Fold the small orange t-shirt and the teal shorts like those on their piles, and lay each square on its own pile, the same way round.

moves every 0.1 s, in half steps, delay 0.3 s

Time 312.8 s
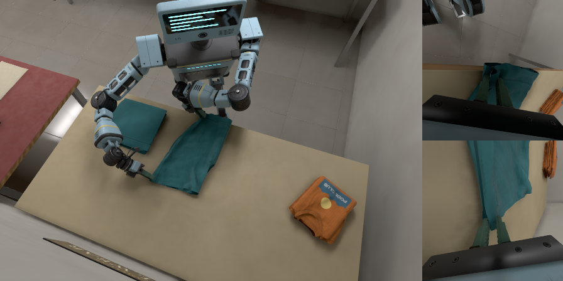C563 R413807351570567474563426478016e351767438 L475808441547586483581450470016e521744426

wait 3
R486500506502500502500 L492500502500500504500e502512500
R472500512504500506500 L482498504502500508500e498520502
R464492515506500514500 L476488506504500514500e506496498
R464484515508500522496 L474480508506500522500e512470496
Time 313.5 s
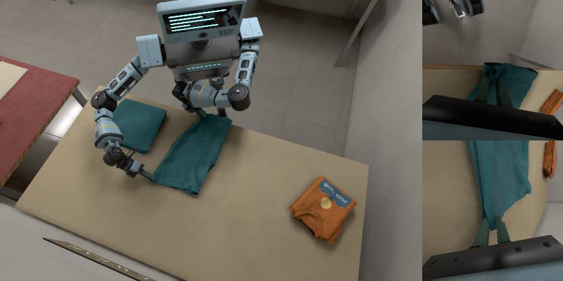C563 R413807351570567474563426478016e351767438 L475808441547586483581450470016e521744426

R480480516508500526500 L484478504508500524500e526460494
R500478516510500528497 L496478500508500522500e536460493
R510474518510500528500 L502474498508500520500e540474495
R516466520510500528500 L504468498508500520500
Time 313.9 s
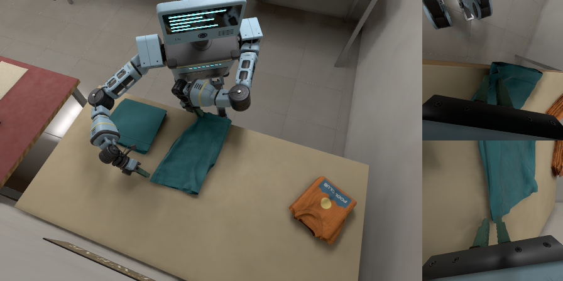C563 R407806353564573477568432475016e348763439 L471806442540590485585457469016e522743425

R520462522510500528500 L506466498506500520500
R524460524510500528492 L508464496506500518500
R524460522508500524500 L508464494506500516500
R524464520506498520500 L506468496504500512500
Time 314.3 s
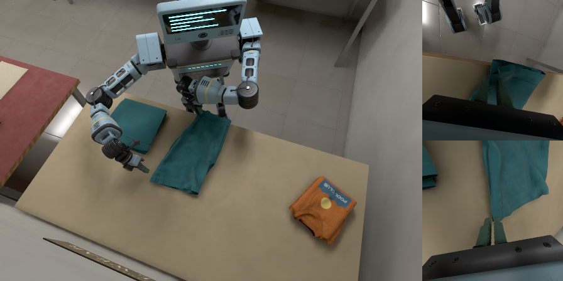C563 R408799358546588484582452470008e349758436 L470799442523597492591476467016e531737424

R516474516504500514500 L504476498502500508500
R512482510504500508500 L504484498502500506500
R506492506 L502492498
hold
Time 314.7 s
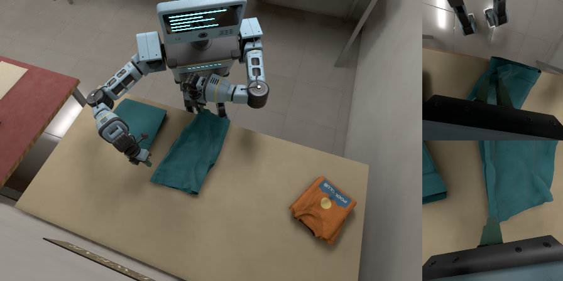C563 R412792362530595489589468467000e354754430 L471793441511599495593488466016e540736424

R500500500500500500500
hold
R500500500
hold
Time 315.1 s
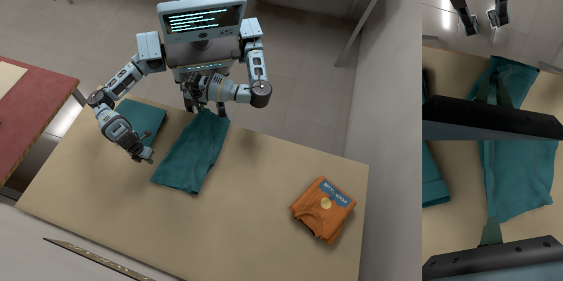C563 R415788364525596491591473467000e355753428 L472790441508600497594492466016e543736424

L500500500500500500494
L502500500
L504500500502500500497
hold
L502500500500500500495
L502502500
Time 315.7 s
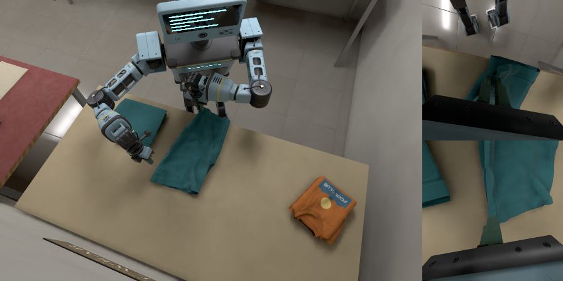C563 R415788364525596491591473467000e355753428 L472790441508600496594491466010e543736424

hold
hold
hold
hold
